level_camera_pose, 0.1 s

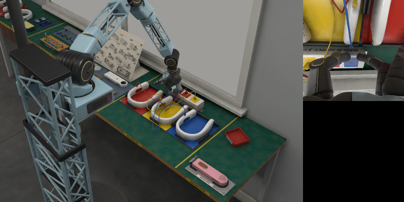R 141 1426 1898, 6 99 15, -71 -6 70, 16, tips 0 -20 158, 30 125 157, 0 19 160, -30 124 157. Base. Camera 1489, 0 62 78, 100 0 0
R535857725506599515429494570016t500500500i500500500m500500500r500500500 B500500500

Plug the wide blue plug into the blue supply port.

R534857724510598519429494570019t500498500m500502500
